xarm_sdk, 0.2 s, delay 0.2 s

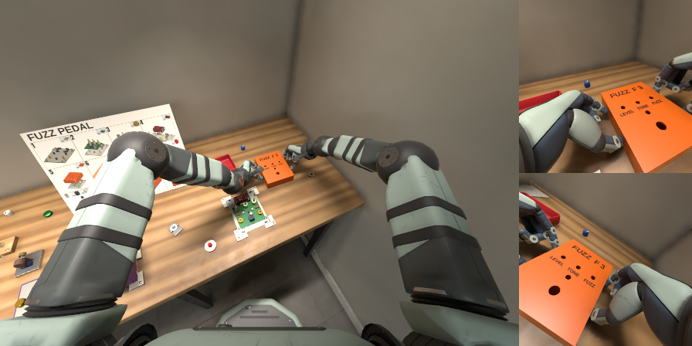R 664 -115 32, -11 30 -95, 94 33 0, 28, tips 8 12 104, 11 69 105, 5 36 62, -8 34 55. L 622 1 28, 27 -64 -72, -92 -39 1, 29, tips 8 -10 104, 11 -68 105, 5 -37 62, -8 -34 55. Base. Head 0 52. Camera 131 -1 645, 62 0 -79, 0 -100 0
right.set_servo_cartesian([664.1, -114.5, 32.3, -179.9, -18.5, 109.5])
right.set_gripper_position(293)
right.move_thumb(8.1, 12.2, 103.9)
right.move_index(10.7, 69.0, 104.9)
right.move_middle(4.8, 36.2, 61.9)
right.move_ring(-8.2, 33.8, 55.3)
left.set_servo_cartesian([622.4, 0.8, 28.2, 179.2, -43.9, -66.3])
left.set_gripper_position(307)
left.move_thumb(8.5, -10.4, 104.3)
left.move_index(11.1, -67.6, 105.2)
left.move_middle(5.3, -36.7, 62.3)
left.move_ring(-8.3, -33.8, 55.1)
base.move(0.0, 0.0, 0.0)
head.move(0.0, 51.5)

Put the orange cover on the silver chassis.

right.set_servo_cartesian([659.0, -101.0, 47.0, -179.9, -19.6, 110.8])
right.set_gripper_position(301)
right.move_thumb(21.5, 8.7, 105.1)
right.move_index(14.7, 65.1, 104.9)
right.move_middle(4.8, 36.1, 61.9)
left.set_servo_cartesian([624.9, -10.8, 43.9, 178.8, -44.8, -66.5])
left.set_gripper_position(290)
left.move_thumb(19.5, -12.3, 104.2)
left.move_index(15.3, -67.6, 106.2)
left.move_middle(5.3, -36.7, 62.4)
left.move_ring(-8.4, -33.5, 54.4)
base.move(-0.1, 0.0, 0.0)
head.move(-0.1, 51.5)
